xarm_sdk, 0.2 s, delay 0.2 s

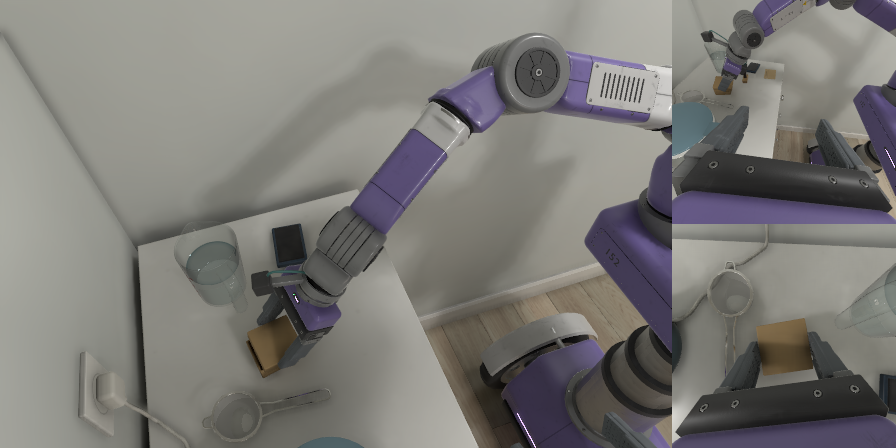R 712 -157 54, 56 3 -83, 20 -97 10, 67. L 466 134 231, 2 -90 -43, -100 1 -6, 94. Camera 696 192 736, -15 -61 -78, -95 30 -4
right.set_servo_cartesian([712.0, -156.5, 53.8, 173.1, -33.3, 15.6])
right.set_gripper_position(605)
left.set_servo_cartesian([466.0, 133.6, 230.9, -171.6, -64.0, -98.3])
left.set_gripper_position(850)

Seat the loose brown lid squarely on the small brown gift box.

right.set_servo_cartesian([720.6, -159.6, 45.4, 173.0, -33.5, 15.6])
right.set_gripper_position(593)
left.set_servo_cartesian([465.8, 133.7, 231.1, -171.5, -64.0, -98.3])
